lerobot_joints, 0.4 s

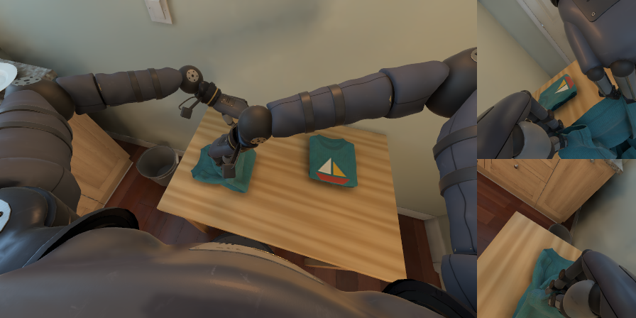R joints 96 9 -109 114 73 -48 33, 342 99 949, -4 -18 -98, 19 96 -19, 0, tips 12 42 125, 22 51 126, 1 52 126, -13 47 122, -28 49 109. L joints 74 48 -91 96 127 -46 -68, 488 87 950, -1 -28 -96, 4 96 -28, 0, tips 17 -40 125, 22 -54 127, 5 -49 126, -12 -47 122, -27 -49 110. Torso joints 737. Camera 114 15 1430, 48 11 -87, 22 -98 0
{"right_j1.pos": 95.5, "right_j2.pos": 9.0, "right_j3.pos": -109.2, "right_j4.pos": 113.7, "right_j5.pos": 73.3, "right_j6.pos": -48.0, "right_j7.pos": 32.9, "right_grip.pos": 0, "right_thumb_x.pos": 12.1, "right_thumb_y.pos": 41.6, "right_thumb_z.pos": 124.7, "right_index_x.pos": 22.2, "right_index_y.pos": 51.2, "right_index_z.pos": 126.0, "right_middle_x.pos": 0.9, "right_middle_y.pos": 52.5, "right_middle_z.pos": 125.8, "right_ring_x.pos": -12.6, "right_ring_y.pos": 47.1, "right_ring_z.pos": 121.8, "right_little_x.pos": -27.9, "right_little_y.pos": 48.6, "right_little_z.pos": 109.5, "left_j1.pos": 74.5, "left_j2.pos": 48.3, "left_j3.pos": -91.3, "left_j4.pos": 96.4, "left_j5.pos": 127.3, "left_j6.pos": -45.8, "left_j7.pos": -67.9, "left_grip.pos": 0, "left_thumb_x.pos": 16.7, "left_thumb_y.pos": -39.6, "left_thumb_z.pos": 124.6, "left_index_x.pos": 22.2, "left_index_y.pos": -54.0, "left_index_z.pos": 126.7, "left_middle_x.pos": 4.7, "left_middle_y.pos": -49.2, "left_middle_z.pos": 126.1, "left_ring_x.pos": -12.4, "left_ring_y.pos": -46.9, "left_ring_z.pos": 121.9, "left_little_x.pos": -27.1, "left_little_y.pos": -48.7, "left_little_z.pos": 109.6, "t1.pos": 736.6}

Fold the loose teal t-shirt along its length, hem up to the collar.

{"right_j1.pos": 93.6, "right_j2.pos": 1.2, "right_j3.pos": -109.2, "right_j4.pos": 105.3, "right_j5.pos": 75.5, "right_j6.pos": -48.6, "right_j7.pos": 30.8, "right_grip.pos": 0, "right_thumb_x.pos": 20.8, "right_thumb_y.pos": 84.6, "right_thumb_z.pos": 99.3, "right_index_x.pos": 17.8, "right_index_y.pos": 25.5, "right_index_z.pos": 113.3, "right_middle_x.pos": 4.7, "right_middle_y.pos": 39.1, "right_middle_z.pos": 118.8, "right_ring_x.pos": -12.5, "right_ring_y.pos": 47.2, "right_ring_z.pos": 121.5, "right_little_x.pos": -27.9, "right_little_y.pos": 49.1, "right_little_z.pos": 109.4, "left_j1.pos": 68.8, "left_j2.pos": 51.0, "left_j3.pos": -86.4, "left_j4.pos": 90.6, "left_j5.pos": 133.3, "left_j6.pos": -53.6, "left_j7.pos": -80.3, "left_grip.pos": 0, "left_thumb_x.pos": 21.4, "left_thumb_y.pos": -81.3, "left_thumb_z.pos": 100.4, "left_index_x.pos": 18.0, "left_index_y.pos": -25.4, "left_index_z.pos": 112.5, "left_middle_x.pos": 5.0, "left_middle_y.pos": -35.1, "left_middle_z.pos": 118.0, "left_ring_x.pos": -12.4, "left_ring_y.pos": -47.4, "left_ring_z.pos": 121.9, "left_little_x.pos": -27.0, "left_little_y.pos": -48.7, "left_little_z.pos": 109.6, "t1.pos": 732.6}
